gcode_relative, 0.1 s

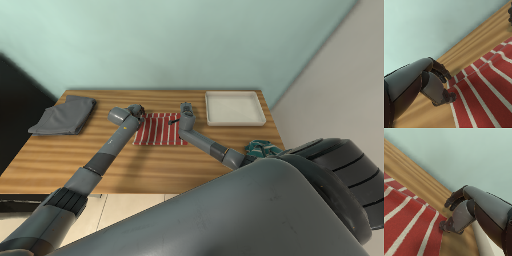R 614 -177 836, 32 -11 -94, 89 -31 34, 39, tips 17 19 123, 26 74 125, 6 75 124, -15 74 121. L 671 83 856, 14 -5 -99, -93 34 -14, 36, tips 17 -21 123, 26 -73 125, 6 -74 125, -15 -73 121. Base. Head -22 58. Camera 114 -26 1487, 49 -20 -85, -38 -93 0

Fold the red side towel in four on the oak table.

T1 G91 G1 X0.0 Y0.0 Z0.0 A0.0 B0.0 C0.0 S38.8
T2 G91 G1 X3.0 Y-2.5 Z-5.4 A0.4 B1.0 C0.0 S35.5
